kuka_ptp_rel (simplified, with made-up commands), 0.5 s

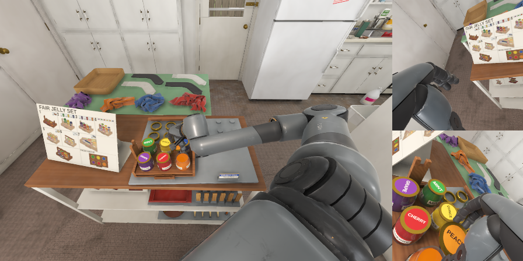R joints 24 78 -51 134 25 -60 72, 501 -214 175, 3 0 -100, 100 5 3, 58, tips 17 10 124, 27 84 125, 6 84 125, -13 41 60. L joints -3 65 43 133 77 -103 25, 416 421 445, 0 0 -100, -100 0 0, 96, tips 17 13 122, 29 -106 123, 6 -107 125, -18 -107 121. Torso joints 737. Base. Head -35 46. Camera 116 -46 693, 57 -40 -72, -57 -82 0

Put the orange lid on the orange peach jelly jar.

R: PTP_REL {A1 -0.59, A2 0.69, A3 0.28, A4 0.88, A5 -0.48, A6 0.06, A7 0.53}
R: GRIP(42.7)
R: SET_thumb({thumb_x -1.1, thumb_y 0.2, thumb_z 0.0})
L: PTP_REL {A1 -0.31, A2 -0.56, A3 1.16, A4 0.70, A5 0.32, A6 -0.65, A7 -0.06}
SET_base({forward -20.5, left 0.0, turn_left 0.02})
